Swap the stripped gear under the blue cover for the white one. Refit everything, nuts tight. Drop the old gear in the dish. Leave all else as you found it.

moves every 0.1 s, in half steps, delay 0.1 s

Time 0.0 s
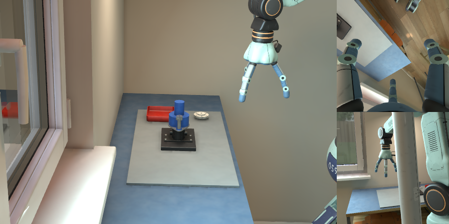C520 R569622637500600500534500406142t500418647i571541647m429541647e645533671

hold
B500498500
B500492500
B500483500
B500476500
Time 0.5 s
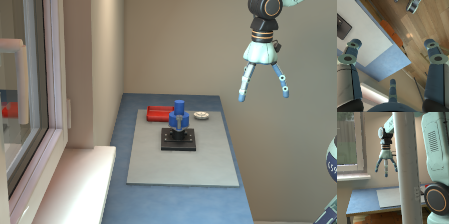C520 R568622640500600500534500406142t500418647i571541647m429541647e643533674

B500471500
B500469500
B500470500
B500473500
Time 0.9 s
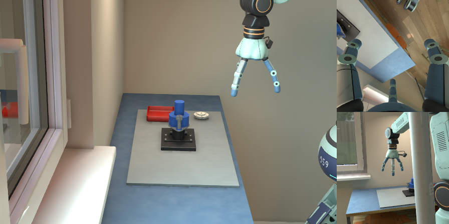C520 R564622651500600500534500406142t500418647i571541647m429541647e640533683

B500478500
B500485500
hold
hold
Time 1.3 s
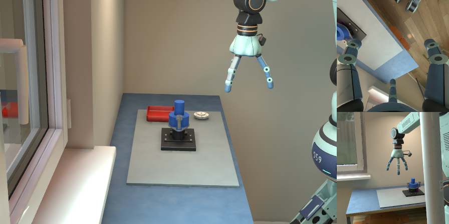C520 R561622660500600499534499406142t500418647i571541647m429541647e637533692

hold
hold
hold
hold
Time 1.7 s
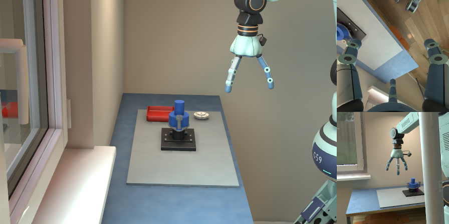C520 R561622659500600500534500406142t500418647i571541647m429541647e637533692

hold
R480508520500510500500t500504500i496498500m504498500
R459518544500522500500t500512500i490494500m510494500
R442526560500530500500i490494500m510494500
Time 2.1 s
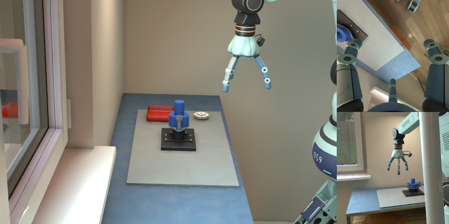C520 R558623662500600500529500404142t500421647i568539647m432539647e636534692

R432530571500536500500t500510499i491495499m509495499
R427532577501540502500t500506500i497498500m503498500
R425534578501540502500t500501500i500501500m500501500
R425534578501540502500t500504502i488493501m512493501
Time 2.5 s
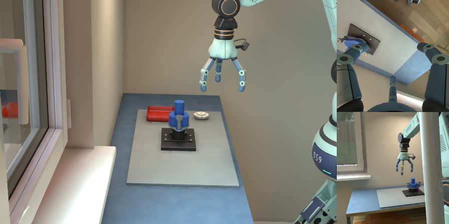C520 R544630677500600499502499400118t500434647i558534647m442534647e625537692

R425534578503540501500t500499500i498499500m502499500
R425534578503540501500t500506501i491494501m509494501
R427532577501538502500t500500499i504502499m496502499
R432530574501536502500
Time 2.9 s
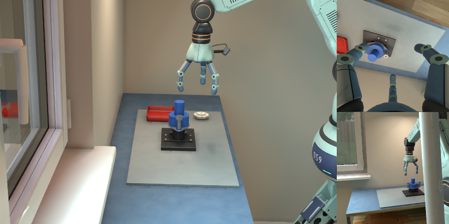C520 R527637694501600500473500404106t500436648i552530648m448530648e610544695

R435530569501536502500i505503499m495503499
R449524553501528502500
R464516536501518502500
R482506517501510502500
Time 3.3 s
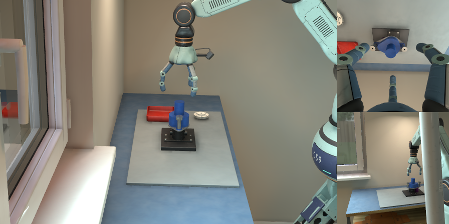C520 R515643708501600500451500413114t500435647i556532647m444532647e598553700

hold
hold
R502500499
hold
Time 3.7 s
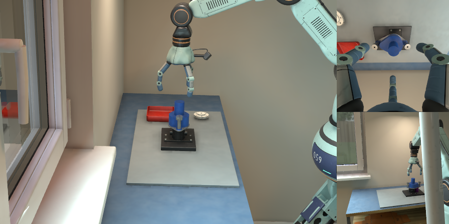C520 R514643709500600500449500414114t500435647i556532647m444532647e596554701

hold
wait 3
R501500502500530500500
R502502503500564500500t500508500i495497500m505497500
R503504505500586500500t500514500i490494500m510494500
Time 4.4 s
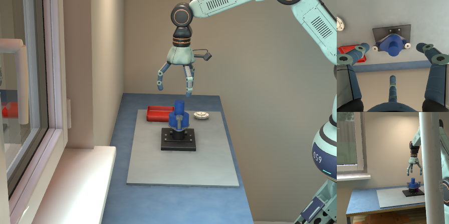C520 R514643709500600500436500423114t500435647i556532647m444532647e596554701

R502504506500596500500t500512500i490494500m510494500
R502504506501602502500i490494500m510494500
R502504503501602502500i490494500m510494500
R502504503500602500500t500503500i490494500m510494500
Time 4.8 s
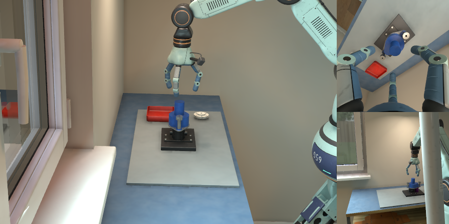C520 R515644710500600501400500494085t500448647i543525647m457525647e596554701

R503504505500604500500t500505500i490494500m510494500
R502504506500604500500t500509500i491495500m509495500
R503504505501604502500t500512500i495498500m505498500
R503506505501602502500t500508500i499500500m501500500
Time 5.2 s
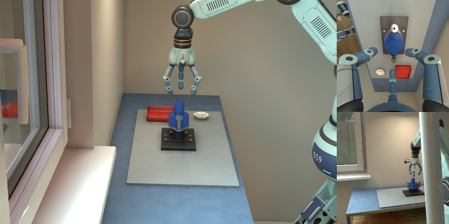C520 R515645711501600500419500558065t500455647i533519647m467519647e596554702

R503504505498602501500t500508499i488493497m512493497
R502504506498602501500t500504500i498499500m502499500
R502504506500602500500t500510498i488493497m512493497
R503504505500602500500t500501500i504502501m496502501
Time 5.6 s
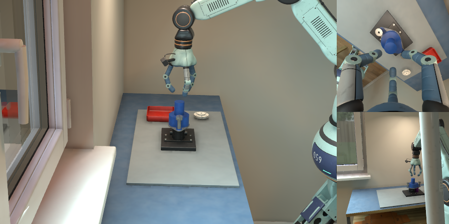C520 R516646712500600500482500598050t500464646i527516646m473516646e596554702

R503504505500596500500
R502502503500576500500t500496501
R501502502500554500500
R501500502501528502500
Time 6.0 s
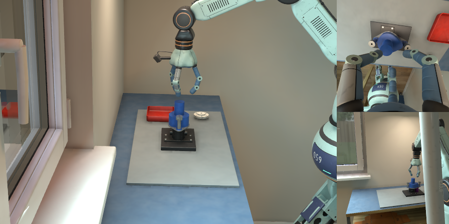C520 R516647713500600499547500588054t500465647i530517646m470517646e597554703

R500500500
hold
hold
hold
hold
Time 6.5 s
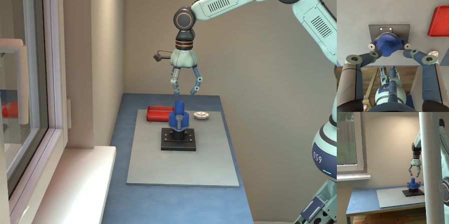C520 R516647713500600500550500586054t500465647i530517646m470517647e597554702

hold
R497506514496530498500t500511500i490495500m510495500
R495514529491560497500t500503499i496498499m504498499
R494522538488584496500t500504500i497498500m503498500
R493526540487596494500t500505500i496497500m504497500
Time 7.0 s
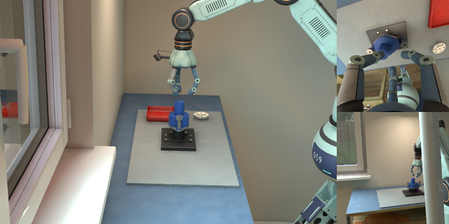C520 R515649718501600494579503561044t500470646i525515646m475515646e594556706

R495530539485602491500t500504500i497498500m503498500
R494536535485598488500t500505500i496498500m504498500
R495536525488584489500t500503499i497498499m503498499
R499534513492562491500t500506498i493496497m507496497
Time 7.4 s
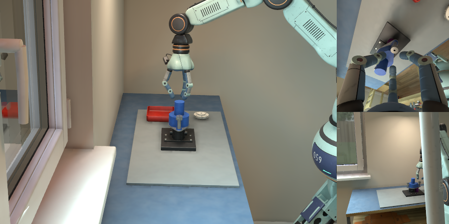C520 R514656725501599484600500501035t500475646i522513646m478513646e591560711

R501530504495534496500t500501500i498499500m502499500
R501528502t500503499i496498499m504498499
R500526500t500499501i501501501m499501501
R500522500t500503501i498499501m502499501
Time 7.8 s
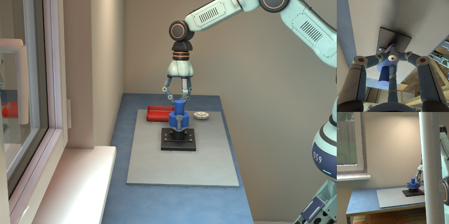C520 R514663726499598481598496479026t500479645i518510645m482510645e589563714

R500512500t500507501
R500504500500498500500t500504501i498498501m502499501
Rt500505500i497498500m503498500
Rt500499499i496498500m504498500
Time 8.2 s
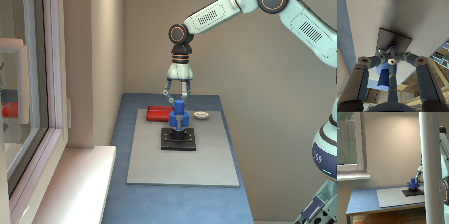C520 R514664726500598481598497480021t500482647i517509646m483510646e588564714

Rt500499499i496498500m504498500
Rt500505498i497498498m503498498
Rt500509497i494496496m507496496
Rt500511496i490495494m510494494
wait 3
R502498499500454507500t500510495i489494494m512493493
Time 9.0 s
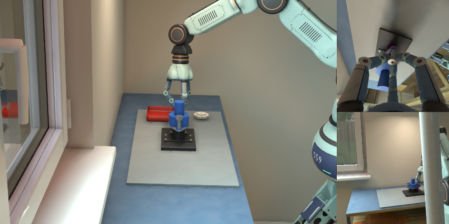C520 R514664726500598481598497480017t500484646i514508646m486508646e588564714

R502498499499410517500t500512495i487493493m513492492
R500498500499390520500m514493492
R502498499500390522500t500512494
R502498499500388522500
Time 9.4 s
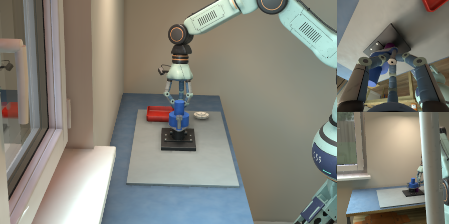C520 R514664726500598481586510551016t500484647i514508645m486508645e588564714

R502498499500390522500
R502498499499390520500
R502498499500388522500t500513494i487494493m512494494
R502498499500388522500
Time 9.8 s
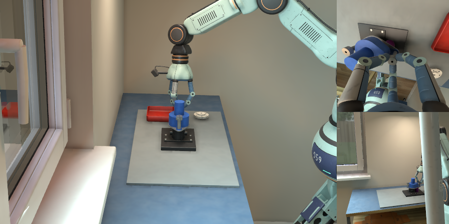C520 R514665726500598481520518596016t500484647i514508646m487508645e588564714

R503498501500388522500
R501498502499390520500
R501498502499390520500
R501498502499390520500
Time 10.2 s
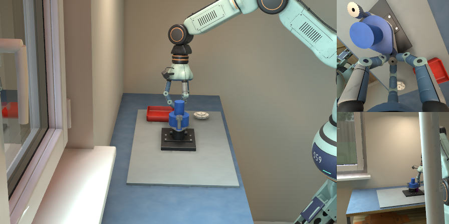C520 R514664726500598482449516584016t500484647i514508646m488508644e588564714

R500498500499392520500t500513493i485493492m510494496
R500500500498388523500
R501500502498390523500
R501498502499392520500
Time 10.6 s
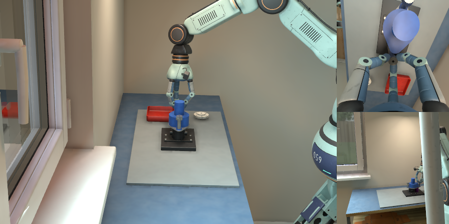C520 R514664726499598481400501509016t500485646i515509647m488510645e588564714

R500500500499392520500
R500500500500390522500i484491490m509491495
R500498500500390522500
R500500500499390520500
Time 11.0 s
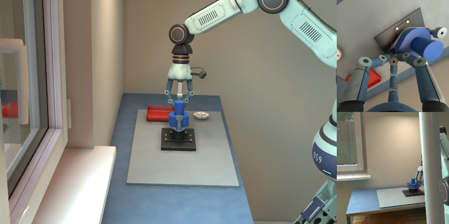C520 R514664726499598482425487435016t500486645i514510647m487510645e588563714

R500500500499388520500
R500500500499390520500
R499500498499392520500t500510495i486490491m512492494
R499500498500392522500
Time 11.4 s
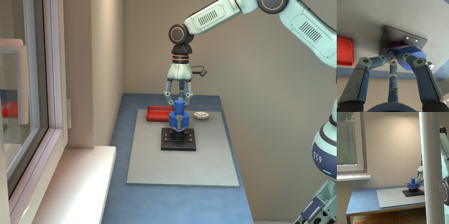C520 R514664726500598481499481402016t500486645i513510646m486509646e588564714

R499500498500390522500
R501500497499390520500
R502500499498398518500i487490492m514492493
R502500499499436513500
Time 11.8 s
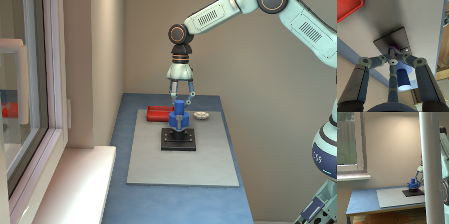C520 R514664726500598481566486426016t500485645i513510646m485509646e588564714

hold
R502500499500496500500
hold
Rt500509496i491493495m511495494
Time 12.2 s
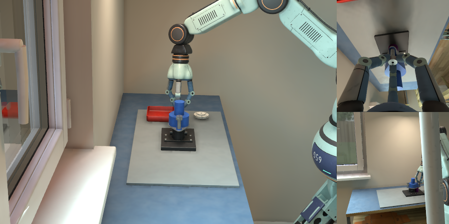C520 R514664726500598481579488440016t500485646i512509645m485509647e588564714

R502500499500502500500t500503499i497498499m504498499
R502500499499510498500t500499500i501501500m499501500
R502500499499546491500t500497500i503502500m497502500
R500500500501586483500t500496500i504502500m496502500
R500500500501604480500
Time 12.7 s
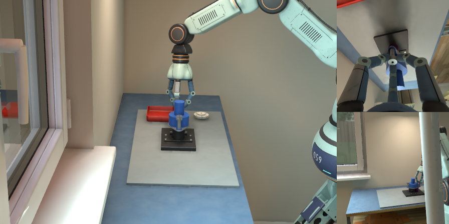C520 R514664726500598481562485423021t500482646i514511646m483510647e588564714

R500500500500608478500i502501500m498501500
R500500500498610479500t500498500i502500500m498501499
R500500500500612478500t500498500i502500500
R500500500500610478500i502500501m499500500
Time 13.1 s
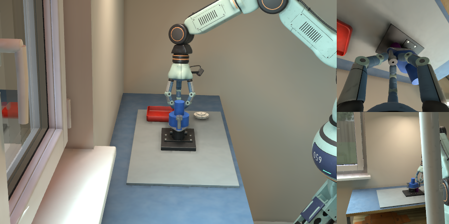C520 R514664726499598481485481403027t500479646i517512646m481512647e588564714

R499500498500610478500t500499500
R500500500501608480500i501500500
R500500500501610480500t500499500i501500500
R500500500498610479500
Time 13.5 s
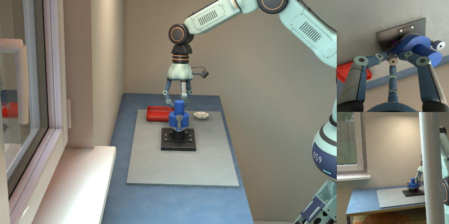C520 R514664726500598482417489445029t500478646i519512646m480512647e588563714

R500500500498610479500
R500500500500610478500
R500500500500610478500
R500500500500610478500
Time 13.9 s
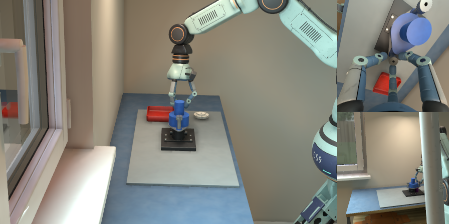C520 R514664726500598481401502514030t500477646i520512646m480512647e588564714

R500500500500610478500
R500500500501610480500
R498500501501610480500
R500500500498608479500
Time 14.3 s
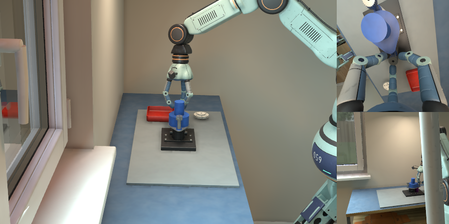C520 R514664726500598481444516582030t500477646i520512646m480512647e588564714

R500500500498610479500
R500500500501610480500
R500500500501608480500
R500500500500610478500
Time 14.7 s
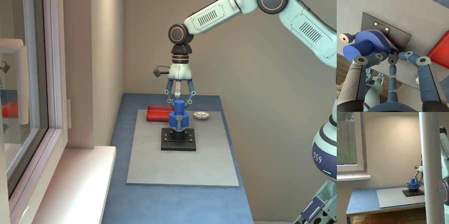C520 R514664726500598481533518593030t500477646i520512646m480512647e588564714

R500500500500610478500
R500500500500610478500
R500500500500610478500t500504500i496497500m505497500
R500500500501608480500
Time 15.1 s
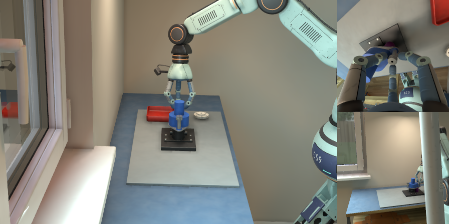C520 R514664726500598481592507538030t500477646i520512646m480512647e588564714

R500500500501602480500t500504500m505497500
R500500500499566488500t500504501i496497500m505497500
R500500500501516497500t500504500i496498500
R500500500500458507500t500501499i498499499m503498498
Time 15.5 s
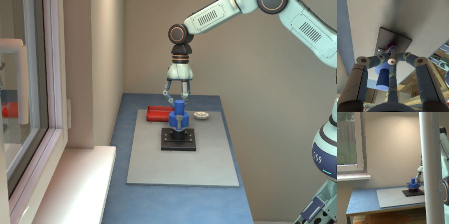C520 R514664726500598480598496481020t500482647i515509647m485509647e588564714

R500500500499412517500t500504498i495497497m507495496
R500500500500394522500t500507496i491494494m511494493
R500500500500390522500t500509496i489492494m513493493
R500498500500390522500t500510495i489491493m514493492
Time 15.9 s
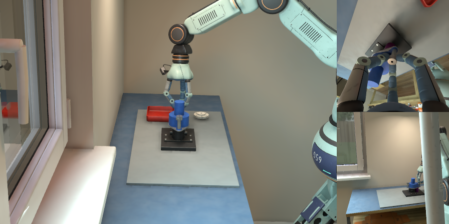C520 R514664726500598481591508542016t500483646i513509646m486507646e588564714

R498498501500390522500t500511495i488491493
R500498500500392522500i489491493
R499498498499392520500i489490493
R499498498500390522500
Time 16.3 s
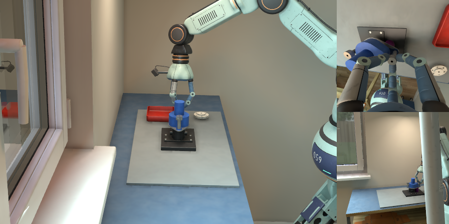C520 R514664726500598481529518594016t500483646i513509646m487507645e588564714

R499498498500390522500
R501498497500388522500
R501498497499392520500t500511494m512494494
R502498499499390520500
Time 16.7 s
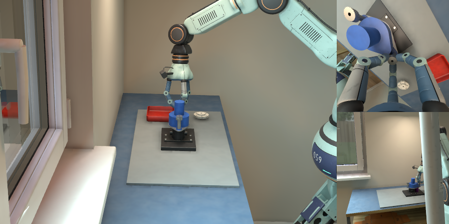C520 R514664726500598481458517589015t500483646i514508646m488507645e588564714

R502498499500388522500
R501498497500390522500i488489492m510492495
R502498499499390520500
R502498499499390520500
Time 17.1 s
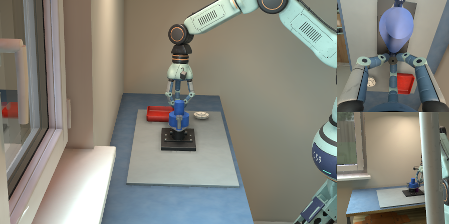C520 R514664726500598482402503520016t500484645i514508646m488508645e588564714

R503500498499390520500
R503498498499392520500
R503500501499390520500i487488491
R503500501499390520500
